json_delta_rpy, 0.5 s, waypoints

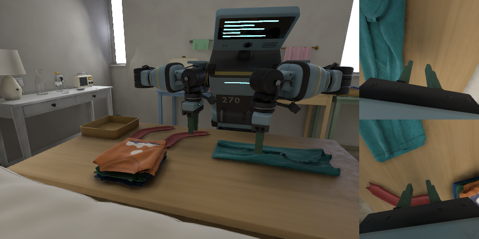R 482 -174 92, -5 0 -100, 99 -15 -5, 35. L 603 68 94, -4 0 -100, 99 -14 -4, 33. Base. Camera 1246 5 354, -92 -28 -27, -29 96 0

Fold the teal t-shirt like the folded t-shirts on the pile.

{"right": {"position": {"x": -32.3, "y": 19.5, "z": -6.1}, "rotation": {"roll": -0.4, "pitch": -1.5, "yaw": -19.4}}, "left": {"position": {"x": -23.2, "y": -39.2, "z": -2.5}, "rotation": {"roll": -0.5, "pitch": -1.2, "yaw": -19.8}, "grip": 0.32}}
